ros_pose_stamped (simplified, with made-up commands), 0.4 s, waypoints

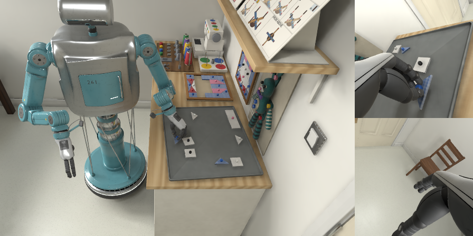R 422 -185 46, 0 0 -100, 100 0 0, 96, tips 15 -12 123, 21 106 124, 4 106 125. L 386 327 63, 0 0 -100, -72 -70 0, 6, tips 15 -35 125, 25 -56 126, 6 -56 125. Base. Camera 1211 4 986, -69 26 -67, 30 95 6
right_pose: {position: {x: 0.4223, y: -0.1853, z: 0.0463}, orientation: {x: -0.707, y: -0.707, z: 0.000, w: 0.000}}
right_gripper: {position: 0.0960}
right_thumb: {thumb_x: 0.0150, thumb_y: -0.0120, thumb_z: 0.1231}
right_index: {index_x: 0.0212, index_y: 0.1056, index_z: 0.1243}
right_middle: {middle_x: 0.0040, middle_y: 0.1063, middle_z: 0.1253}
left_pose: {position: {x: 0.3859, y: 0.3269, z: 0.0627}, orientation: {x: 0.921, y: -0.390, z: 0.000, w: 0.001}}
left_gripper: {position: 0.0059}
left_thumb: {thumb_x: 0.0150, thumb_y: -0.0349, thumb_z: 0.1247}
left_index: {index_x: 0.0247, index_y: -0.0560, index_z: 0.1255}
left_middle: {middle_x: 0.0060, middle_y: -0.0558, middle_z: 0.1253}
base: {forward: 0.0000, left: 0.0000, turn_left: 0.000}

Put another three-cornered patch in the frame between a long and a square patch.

right_pose: {position: {x: 0.4224, y: -0.1849, z: 0.0466}, orientation: {x: -0.707, y: -0.707, z: 0.000, w: 0.000}}
left_pose: {position: {x: 0.2981, y: 0.4547, z: 0.0709}, orientation: {x: 0.946, y: -0.323, z: 0.000, w: -0.002}}
left_gripper: {position: 0.0000}
left_thumb: {thumb_x: 0.0159, thumb_y: -0.0415, thumb_z: 0.1231}
left_index: {index_x: 0.0238, index_y: -0.0518, index_z: 0.1245}
left_middle: {middle_x: 0.0067, middle_y: -0.0539, middle_z: 0.1242}
base: {forward: -0.0002, left: 0.0001, turn_left: 0.000}
